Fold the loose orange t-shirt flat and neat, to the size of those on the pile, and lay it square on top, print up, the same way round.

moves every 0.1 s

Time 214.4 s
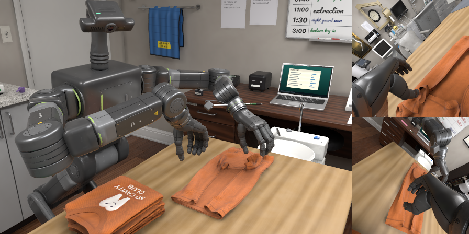C520 R506605463500600500556500583034t515522624i521571625m504572625r487572622l473574609e430570401 L560613484517596476444529578059t515490625i521416626m504416626r487415621l473413609e544579594

L462501519499500499500
L466502516
L470503513
L474507510500500500500
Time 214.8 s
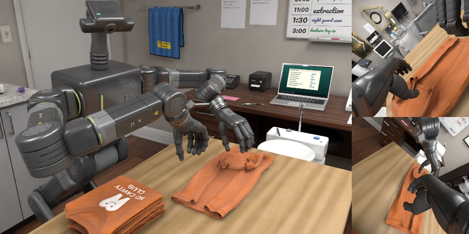C520 R506604463500600500556500583034t515522624i521571625m504572625r487572622l473574609e430570401 L547614490518595475444531577059t515490625i521416626m504416626r487415621l473413609e542580599

L476511509
L480514507
L485514504
L492514501
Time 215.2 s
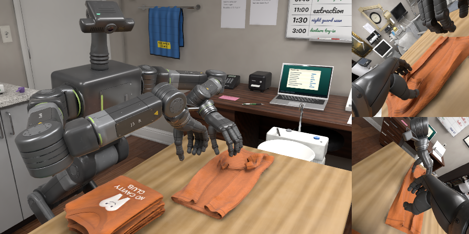C520 R506604463500600500556500583034t515522624i521571625m504572625r487572622l473574609e430570401 L539619494518595475444531577059t515490625i521416626m504416626r487415621l473413609e541584600

L498512499
L503509498
L504507497
L505505496
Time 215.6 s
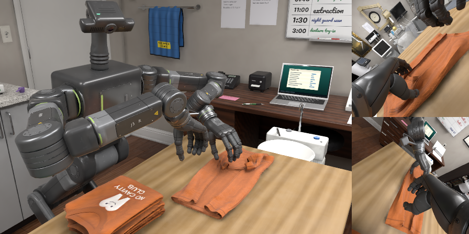C520 R506604463500600500556500583034t515522624i521571625m504572625r487572622l473574609e431570401 L539624493518595475444531577059t515490625i521416626m504416626r487415621l473413609e541586600

L506502496
L507500496e501497498
L507500495e502496497
L507500495
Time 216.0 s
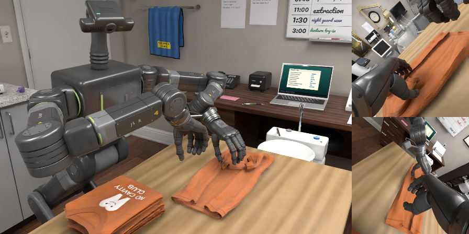C520 R506604463500600500556500583034t515522624i521571625m504572625r487572622l473574609e430570401 L542625491518595475444531577059t515490625i521416626m504416626r487415621l473413609e541585599

L508500495
L508499495
L508499494
L509499495
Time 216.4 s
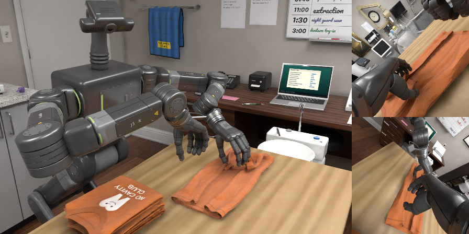C520 R506604463500600500556500583034t515522624i521571625m504572625r487572622l473574609e430570401 L545626489518595475444531577059t515490625i521416626m504416626r487415621l473413609e542586597

L509499495
L509500495
L508500494
L508499494
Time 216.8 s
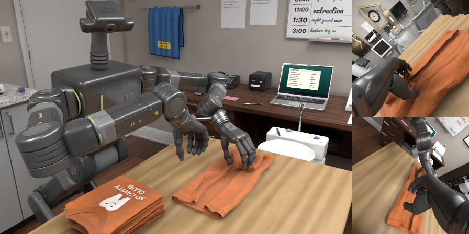C520 R506604463500600500556500583034t515522624i521571625m504572625r487572622l473574609e430570401 L549626487518595475444531577060t515490625i521416626m504416626r487415621l473413609e542586596

L508499495
L509499495
L508499495
L508498495
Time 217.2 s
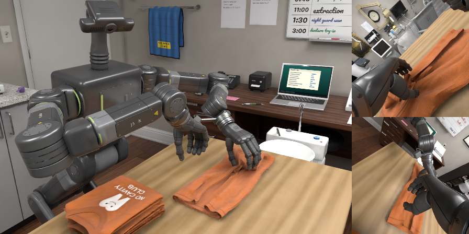C520 R506604463500600500556500583034t515522624i521571625m504572625r487572622l473574609e430570401 L553626484518595475444531577060t515491625i521416626m504416626r487415621l473413609e543586594

L508498495
L508498495
L507498496
L504499498
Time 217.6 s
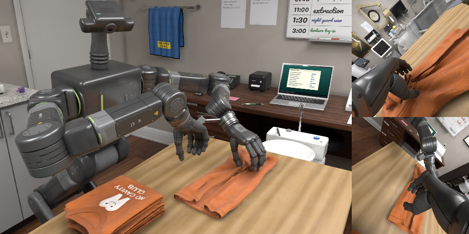C520 R506604463500600500556500583034t515522624i521571625m504572625r487572622l473574609e430570401 L556626483518595475444531577060t515491625i521416626m504416626r487415621l473413609e543586592

L501499499
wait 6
Lt500501499
hold
hold
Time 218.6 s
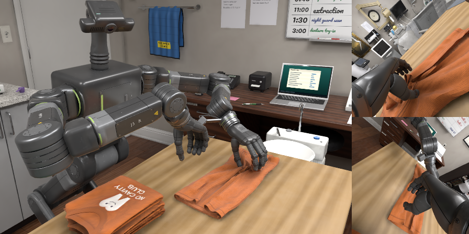C520 R506604463500600500556500583034t515522624i521571625m504572625r487572622l473574609e430570401 L557626482518595475444531577060t515491624i521416626m504416626r487415621l473413609e544586592

L500500500502499502500t500500501
L501502500505497505500t500499501
L502504499508495507500
L502505498509495507500
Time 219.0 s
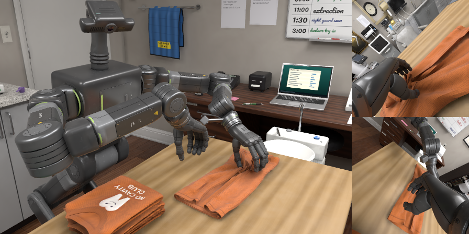C520 R506604463500600500556500583034t515522624i521571625m504572625r487572622l473574609e430570401 L557627482513597482440523577060t515491625i521416626m504416626r487415621l473413609e544585589

L502504498509495507500
L502504499508495507500
L502504499508495507500
L502503500508495507500
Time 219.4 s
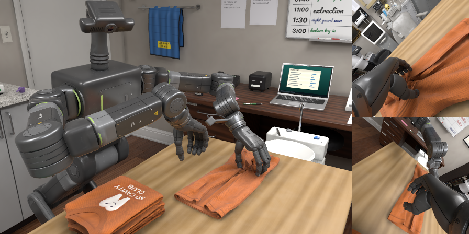C520 R506604463500600500556500583034t515522624i521571625m504572625r487572622l473574609e430570401 L558629482504600494433507574060t515491625i521416626m504416626r487415621l473413609e546583582

L500500500506497505500
L500499500
L500499500501500500500
hold
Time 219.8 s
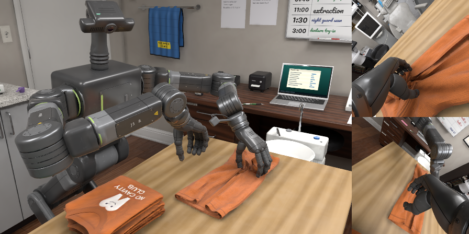C520 R506604463500600500556500583034t515522624i521571625m504572625r487572622l473574609e430570401 L559629482500600500431500572060t515491625i521416626m504416626r487415621l473413609e547582579

L499500501t499500499m500500499
hold
hold
Lm500499500
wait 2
Lt500500501
hold
L498499501t500506501i500495500m501494501r500495500l500495499
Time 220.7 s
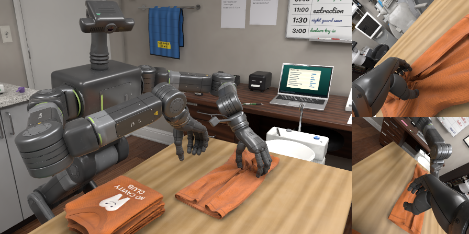C520 R506604463500600500556500583034t515522624i521571625m504572625r487572622l473574609e430570401 L558630482500600500431500572060t515491624i521416626m504415625r487415621l473413609e547582579

L496500502t500513500i500489500m501487501r500489500l500491497
L495500503t500521498i500486500m501480500r500485500l500488496
L495500503t501521496i500485499m500477498r500485500l500489495
L495500503t500510498m500482497l500493497
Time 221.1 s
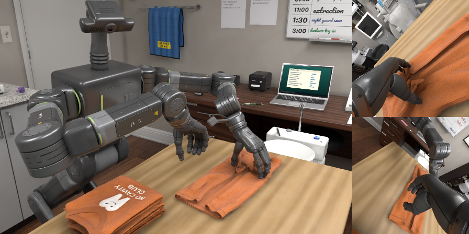C520 R506604463500600500556500583034t515522624i521571625m504572625r487572622l473574609e430570401 L557630483500600500431500572096t515513622i521398625m505392625r487398622l472399604e546582580

L494500503t500501500m499488498l500496498
L494499503m499495499
L494499503m499500500
L494500503m500504501
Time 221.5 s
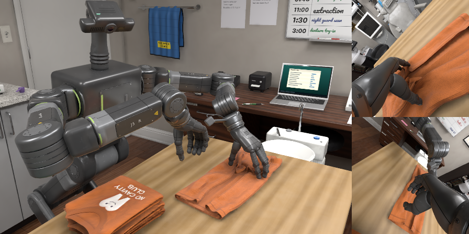C520 R506604463500600500556500583034t515522624i521571625m504572625r487572622l473574609e430570401 L555630484500600500431500572096t515511623i521396625m504386623r487395621l472397603e546583581

L494500503m500508501
L494500503m500509502
L494501503m500508501
L494501503m500506501
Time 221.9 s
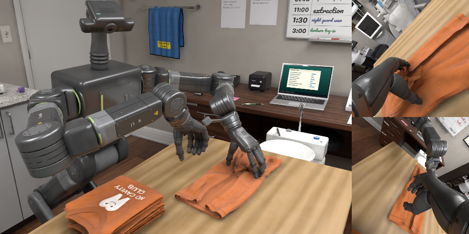C520 R506604463500600500556500583034t515522624i521571625m504572625r487572622l473574609e430570401 L553630485500600500431500572096t515511623i521395625m504394625r487395621l472397603e546583582

L494500503m500506501
L494500503t501499500
L494501503i500501500
L495501503
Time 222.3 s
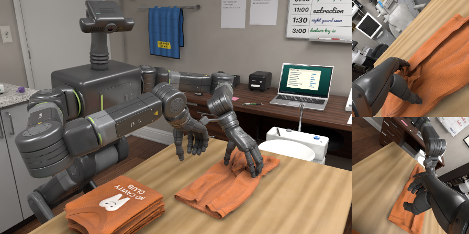C520 R506604463500600500556500583034t515522624i521571625m504572625r487572622l473574609e430570401 L551630486500600499431501572096t515509623i521396625m504396625r487395621l472397603e546583583

hold
Lt500501500
hold
Lt500501499
Lt500500499i500501500
Lt501499500i500502501
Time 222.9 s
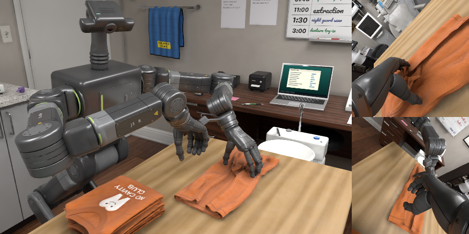C520 R506604463500600500556500583034t515522624i521571625m504572625r487572622l473574609e430570401 L551630486500600500431501572096t515510623i521397625m504396625r487395621l472397603e546583583

Lt501497501i500504501
Lt500498501i500505501m501502501
Lt500499501i500505501
Li500504501
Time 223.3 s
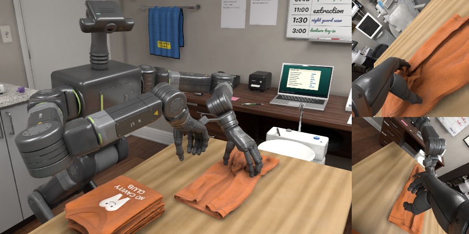C520 R506604463500600500556500583034t515522624i521571625m504572625r487572622l473574609e430570401 L551630486500600499431501572095t515509624i521401625m504396626r487395621l472397603e546583583

Li500504501
Lt500499500i500504501
Li500504501
Li500504501m500501500
Lt500500499
Lt500499500i500504501
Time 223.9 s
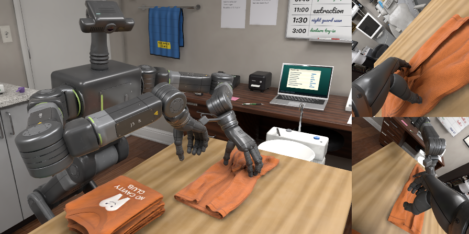C520 R506604463500600500556500583034t515522624i521571625m504572625r487572622l473574609e430570401 L551630486500600499431501572093t515508624i521404627m504397626r487395621l472397603e546583583

Lt500498500m499500500
hold
hold
Li500502500m500499500
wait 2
Li500502500
Lm500499500
hold
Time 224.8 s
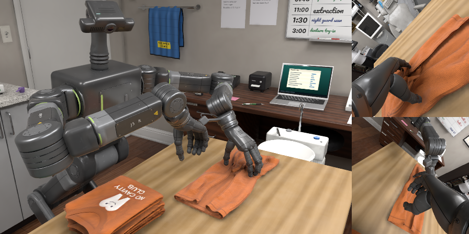C520 R506604463500600500556500583034t515522624i521571625m504572625r487572622l473574609e430570401 L551630486500600499431501572092t515507624i521404626m504396625r487395621l472397603e546583583

Li500503501
Li499504501m500499500
hold
hold
Lt501499500i500503501m500499500
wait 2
Li501502500
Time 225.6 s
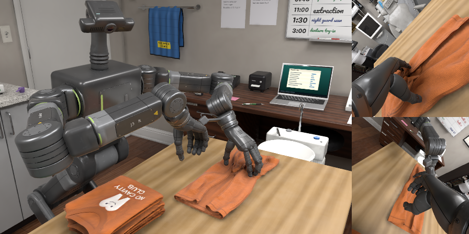C520 R506604463500600500556500583034t515522624i521571625m504572625r487572622l473574609e430570401 L551630486500600499431501572090t516506623i520405627m504396625r487395621l472397603e546583583

hold
Li501501500
Li501500500
hold
Lm500499500
Li500501500
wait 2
Lm499499500
hold
L499497501
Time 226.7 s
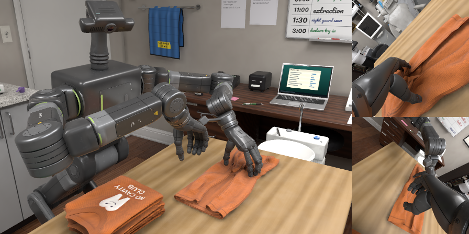C520 R506604463500600500556500583034t515522624i521571625m504572625r487572622l473574609e430570401 L551630486500600499431501572091t516506623i521404626m504396625r487395621l472397603e546583583

L499493501i500502501
L499488500t499502501
L500484500t499504500i500496499
L500482500t499504500i500492498m501501500
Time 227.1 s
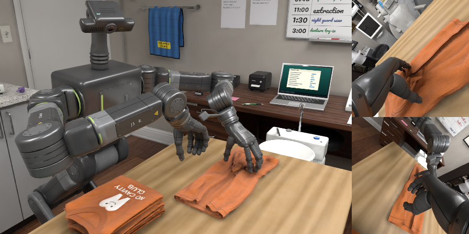C520 R506604463500600500556500583034t515522624i521571625m504572625r487572622l473574609e430570401 L551626487500600500431500572095t515509624i521403627m503395625r487395621l472397603e546581583

L500482500i500491498
L499487500
hold
hold
hold
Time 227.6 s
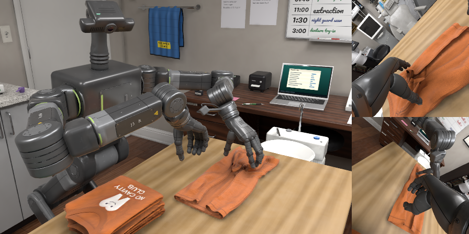C520 R506604463500600500556500583034t515522624i521571625m504572625r487572622l473574609e430570401 L551622487500600500431500572096t515511624i521397625m504396625r487395621l472397603e546580583

L503497502t500493501i500503500m500504500r500505500l500503502
L506494504t500487501i500509500m500510500r500510500l500507504
L509492505500501500500t500486501i500509500m500512500r500512500l500509504
L510491506t500489500i500506499m500512500r500512500l500509504
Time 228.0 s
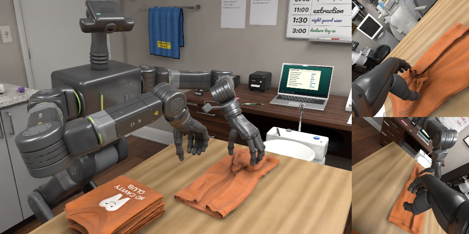C520 R506604463500600500556500583034t515522624i521571625m504572625r487572622l473574609e430570401 L554620488500600500432500573076t515497625i521407626m504406625r488406621l473406608e546579584

L512490507500501500500t500490500i500507499m500512500r500512500l500511503
L512489507500501500500t500490500i500510500m500512500r500512500l500506501
L513489507t500496500i500511500m500505500r500505500l500504500
L514489508500501500500t500497500i500504500m500505500r500504500l499499499
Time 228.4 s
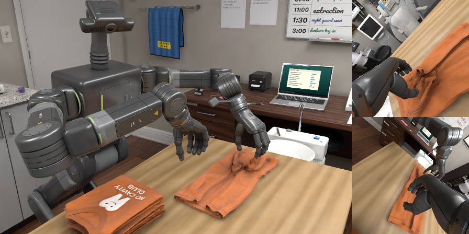C520 R506604463500600500556500583034t515522624i521571625m504572625r487572622l473574609e430570401 L559616491499600500432499574056t515488625i521418626m504418625r488418622l474418611e546577587

L513489508500502500500t500498500i500504500r500502500l499497498
L513489508l499496498
L512490507500501499500t500498500l499500498
L511490506500501499500t501488498i500507499m500504499e499493505
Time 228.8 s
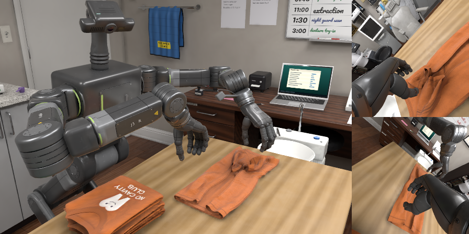C520 R506604463500600500556500583034t515522624i521571625m504572625r487572622l473574609e430570401 L565612494500600500434500575051t515486625i521420626m504420625r488420622l473418611e545576590

L509491505t500498500i500502500m500501500l499497498
L507493505500501500500t500502500i501499500l500500499
L504496503
Lt500503500i500498500l500502500
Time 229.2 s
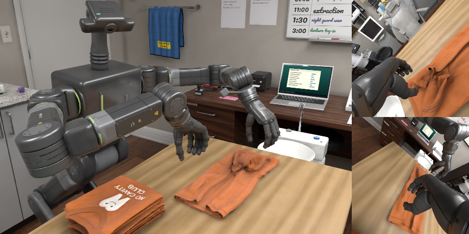C520 R506604463500600500556500583034t515522624i521571625m504572625r487572622l473574609e430570401 L568610495500600500435500576049t515485625i521421625m504421625r488420622l473418609e545574592

hold
hold
L498499501499504499500t500495500i500505500m500504500r500505500l500505500
L497500501498508499500t500491499m500503500
L496501502496512499500t500498500i500502500r500502500l500502500
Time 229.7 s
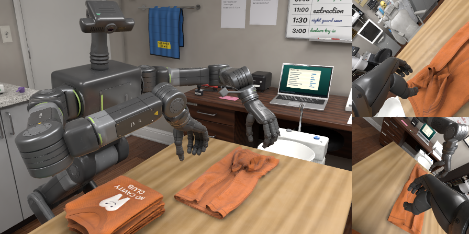C520 R506604463500600500556500583034t515522624i521571625m504572625r487572622l473574609e430570401 L567610495501600499439501579042t515482624i521424625m505424625r488423622l472422609e544575593

L495502501495514498500t500494499i500503499m500502499r500502500l500501500
L496504502495515498500t500501500i500501500m499501500
L496505502495516498500
L496507502494518498500
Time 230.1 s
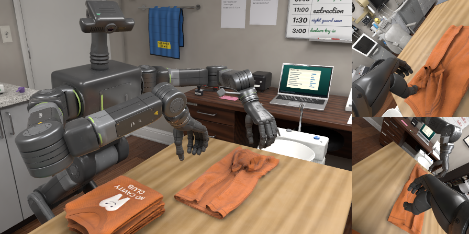C520 R506604463500600500556500583034t515522624i521571625m504572625r487572622l473574609e430570401 L566612496502600493454507588038t515479624i521426625m504425625r488425622l472423609e542577598

L496508501494519498500
L497509502494519498500
L497509501494519497500
L498510501494519497500
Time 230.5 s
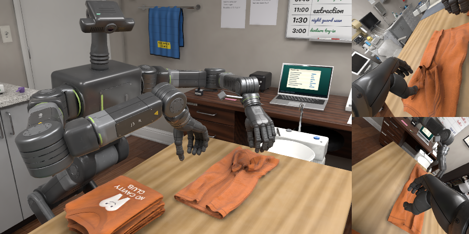C520 R506604463500600500556500583034t515522624i521571625m504572625r487572622l473574609e430570401 L565616496502599483482517597040t515480624i521426625m504425625r488425622l472423609e541581602

L498511501494518498500
L499512501495514499500
L499512500497508499500
L498513500498505499500e500504499
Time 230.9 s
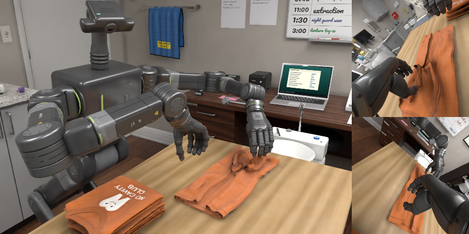C520 R506604463500600500556500583034t515522624i521571625m504572625r487572622l473574609e430570401 L565621496500597476501524597040t515480624i521426625m504425625r488425622l472423609e540585603

L498513500498504500500
L499512500499504500500
L499510500499503500500
L499505500
